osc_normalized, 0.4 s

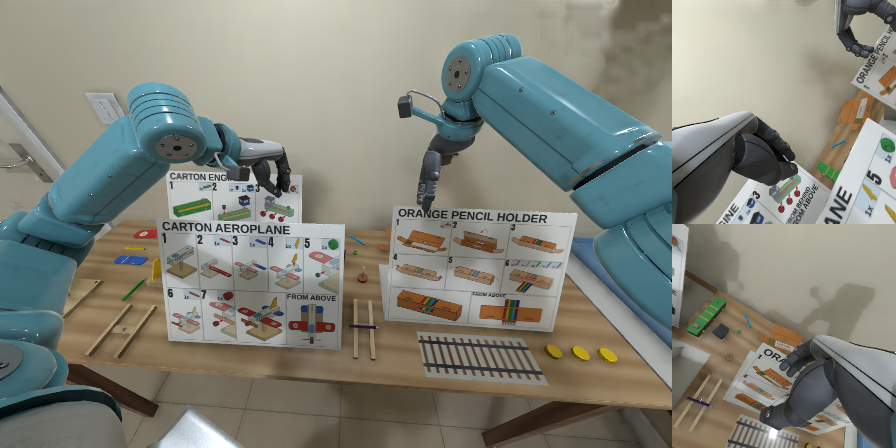R 571 32 324, -40 -5 -91, 91 10 -41, 60, tips 15 9 125, 21 84 126, 4 84 125. L 478 316 332, 26 -2 -97, -97 5 -26, 2, tips 15 -38 124, 21 -56 126, 4 -56 125. Base. Head 25 39. Camera 153 38 572, 70 32 -63, 42 -91 0

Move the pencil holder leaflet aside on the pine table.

[0.000, 0.000, 0.000, 0.000, 0.000, 0.000, -0.25, 0.000, 0.000, 0.000, 0.000, 0.000, 0.000, 0.000, 0.000, 0.000, 0.000, 0.000, 0.000, 0.000, 0.000, 0.000, 0.95, 0.000, 0.000, 0.000, 0.000, 0.000, 0.000, 0.000, 0.000, 0.000, 0.159, -0.378, 0.077, 0.000, 0.000]
